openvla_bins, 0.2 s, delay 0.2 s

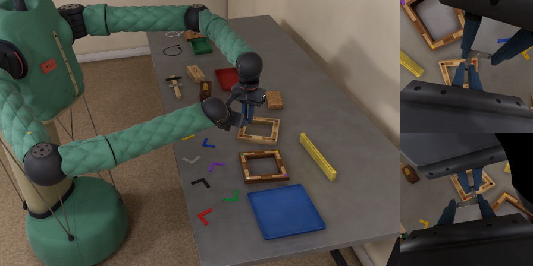R 134 -44 1420, 44 11 89, 84 29 -45, 49. L 171 -56 1441, 4 80 60, -85 -29 45, 11. Camera 953, -4 -80 -60

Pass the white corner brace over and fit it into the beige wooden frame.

128 128 128 128 128 128 141 128 128 127 128 128 128 20
